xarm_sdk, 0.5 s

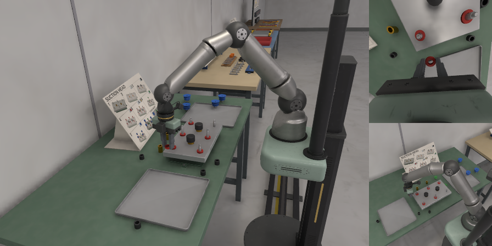R 502 307 114, 0 1 -100, -97 24 0, 27. Base. Camera 60 1218 700, 33 -84 -44, -94 -35 -5
arm.set_servo_cartesian([501.6, 307.0, 114.4, -179.9, 0.4, -104.1])
arm.set_gripper_position(206)
base.move(0.0, 0.0, 0.0)

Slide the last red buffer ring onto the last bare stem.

arm.set_servo_cartesian([467.9, 213.3, 159.9, -180.0, 0.2, -104.1])
arm.set_gripper_position(3)
base.move(0.0, 0.2, 0.0)
